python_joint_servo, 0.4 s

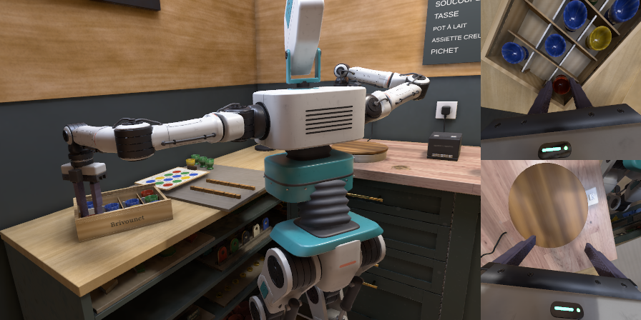R joints 154 79 -132 118 -71 104 -143, 338 -383 213, 0 0 -100, 0 100 0, 128. L joints 92 109 -92 84 -90 89 -64, 235 683 64, 0 0 -100, -64 -77 0, 45. Torso joints 326. Base. Camera -813 595 457, 90 -37 -25, -39 -92 -5
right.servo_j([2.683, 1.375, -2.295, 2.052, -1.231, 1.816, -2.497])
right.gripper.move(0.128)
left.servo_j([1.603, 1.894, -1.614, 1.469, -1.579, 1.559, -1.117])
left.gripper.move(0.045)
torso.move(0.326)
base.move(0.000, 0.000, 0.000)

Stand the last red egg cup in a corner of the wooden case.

right.servo_j([2.684, 1.376, -2.295, 2.052, -1.232, 1.817, -2.497])
left.servo_j([1.602, 1.898, -1.616, 1.474, -1.578, 1.552, -1.116])
left.gripper.move(0.060)
